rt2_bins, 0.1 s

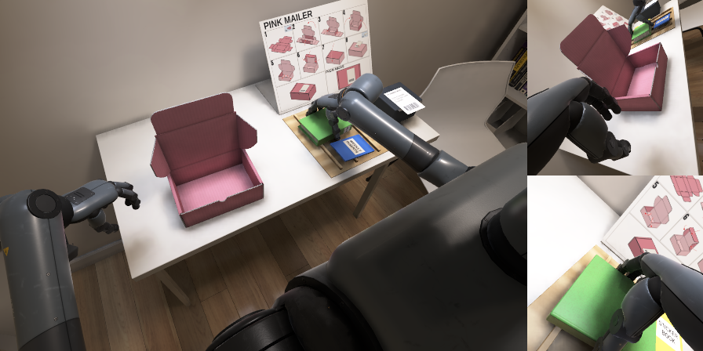R 599 -284 814, 0 0 -100, 100 6 0, 96, tips 17 -25 117, 29 110 122, 6 102 124, -18 102 121. L 489 351 933, 9 -12 -99, -56 82 -15, 44, tips 17 -17 123, 26 -77 125, 6 -77 124, -13 -40 66. Base. Camera 71 225 1501, 52 -28 -81, -48 -88 0

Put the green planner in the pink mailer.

0 128 128 128 128 128 128 3 128 136 129 128 124 129 128 126 128 128 127 128 128 128 128 128 128 128 139 128 128 128 128 128 128 128 128 128 128 128 128 128 128 128
